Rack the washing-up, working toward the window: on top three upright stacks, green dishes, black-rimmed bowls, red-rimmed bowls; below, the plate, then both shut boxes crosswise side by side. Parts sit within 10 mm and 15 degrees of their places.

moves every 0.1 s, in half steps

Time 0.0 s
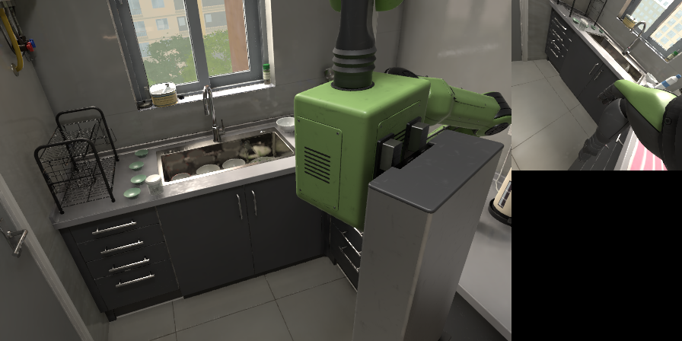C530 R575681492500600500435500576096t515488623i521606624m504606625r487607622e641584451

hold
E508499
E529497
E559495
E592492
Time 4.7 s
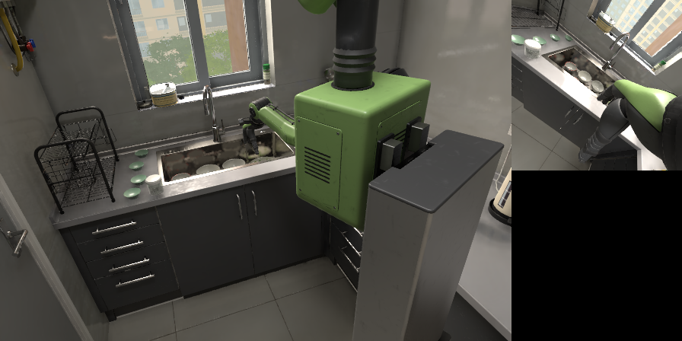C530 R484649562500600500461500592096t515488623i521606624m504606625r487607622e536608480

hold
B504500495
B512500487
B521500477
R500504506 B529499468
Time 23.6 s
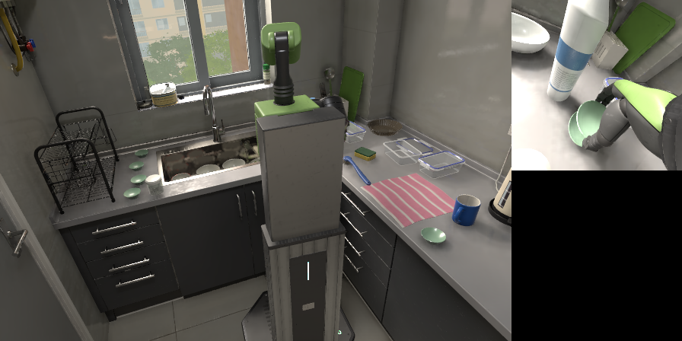C530 R585699685498600501545501589071t515504625i524591626m507590625r489543556e575655588

R500500498
R500500500
hold
R500502500
R500512500
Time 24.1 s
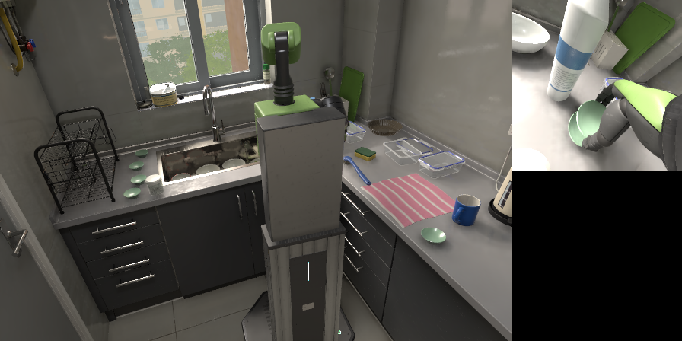C530 R586699685498600501545500589071t515504625i524591626m507590625r489543556e575655588

R500526500500502502500
R498532500502500502500
R498530500
R500524498
R500518500500498500500
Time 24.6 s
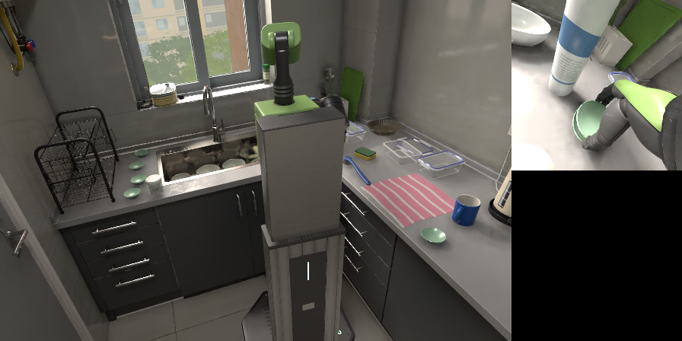C530 R586707685497600502545500589071t515504625i524591626m507590625r489543556e574656588

hold
R498502500
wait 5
R498498500
hold
hold
Rt502522499i498486500m500490499
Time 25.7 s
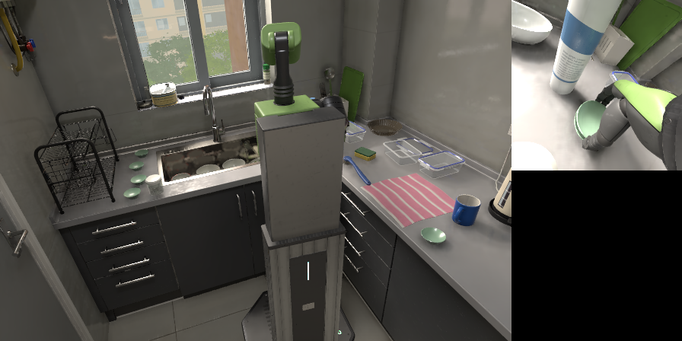C530 R585708685497600501545500589071t515504625i524591626m507590625r489543556e574656588

hold
Rt501511500i499493500m500495499
Rt499500500i501500500m501500500
Rt499499500i500502500m500502500
Rt499498500i500503500m500503500
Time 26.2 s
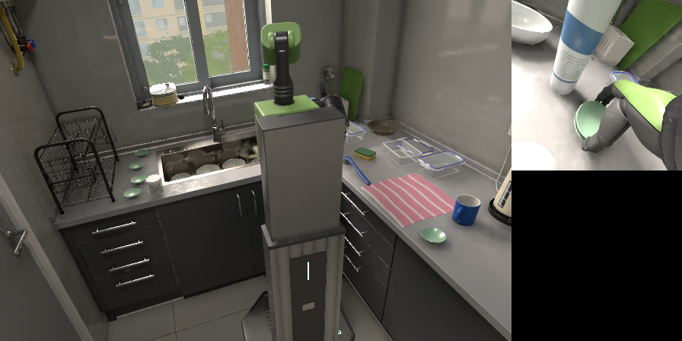C530 R585708685497600501545500589076t515502624i524593625m507591625r489543556e574656588

Rt500497500i500504500m500504500
Rt500492500i500507500m500508500r500499502
Rt500491500i500506501m500509500r501498506
R500500500i500504500r501497507
Rr500499506
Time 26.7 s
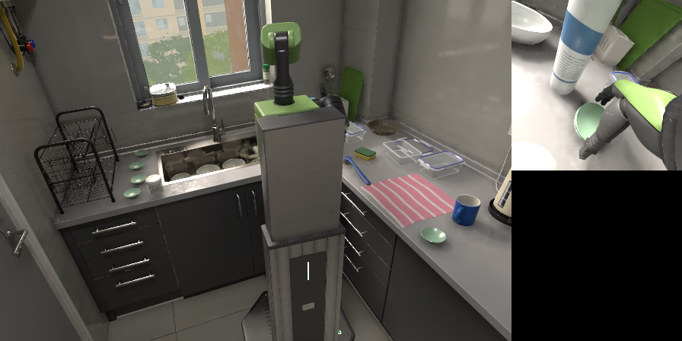C530 R585708685497600501545500589095t515491624i524601626m507602625r490540562e574656588

Ri500501500r500500504
Rr500500503
hold
R500502500
R500508498498496498500
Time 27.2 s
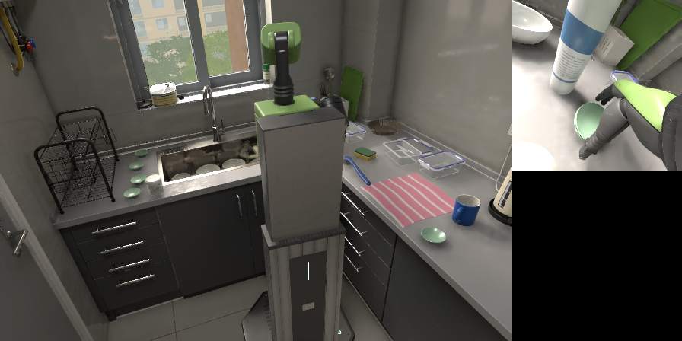C530 R585708685497600501544500590096t515491624i524602625m507602625r490540566e574656588

R500514498498492496500
R500516498498492496500
R500512498498494496500
hold
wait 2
Rt500509500i500494500m500492500
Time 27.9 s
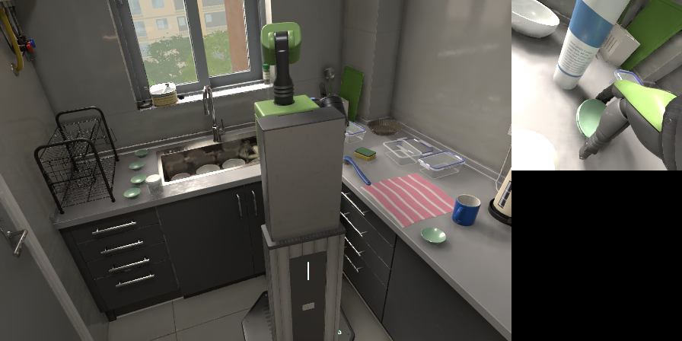C530 R585711684500600499540501592096t515491624i524602625m507602625r490540566e573656588

Rt500512500i500490500m500488500
Rt500511500i500490499m500488500
Rt500511500i500490500m500488500
Rt500504500i500501500m500499500
Rt500513501i499498501m500497500r500501498
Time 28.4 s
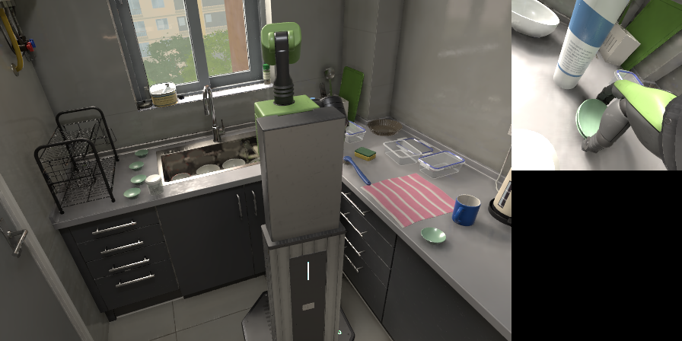C530 R586711684500600499540501592074t515502624i524592625m506590626r490540566e574656588

Rt501522500i499493501m500493499r500500497
Rt501522500i499489501m500490499r500500497
Rt501521499i499487501m500488499r500500497
Rr500500497
Rt501521499r500500497
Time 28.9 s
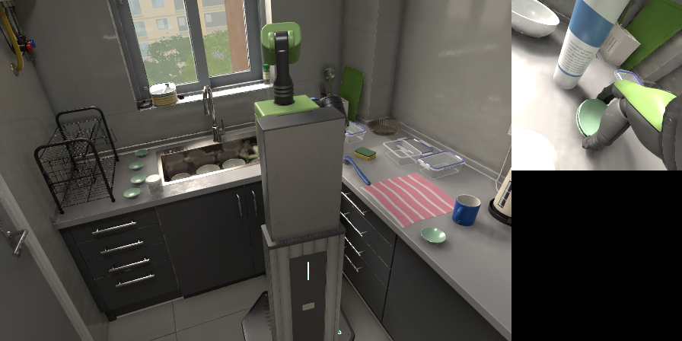C530 R586711684500600499540501592072t515505625i524593626m506591626r490541561e574656588

Rr500501497
R500494500502500500500
R500482500r500501497
R500470500502502500500
R498462500
